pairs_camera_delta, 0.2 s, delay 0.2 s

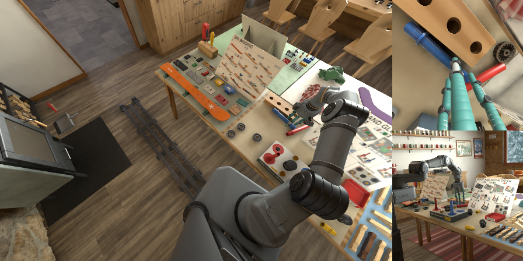R 637 -56 906, 7 38 92, 81 -56 17, 53. Base. Camera 827, 0 -43 -90

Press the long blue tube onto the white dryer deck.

position x=+2 y=+8 z=+16 grip=-33 | base forward=+0 left=+0 turn_left=+0.0
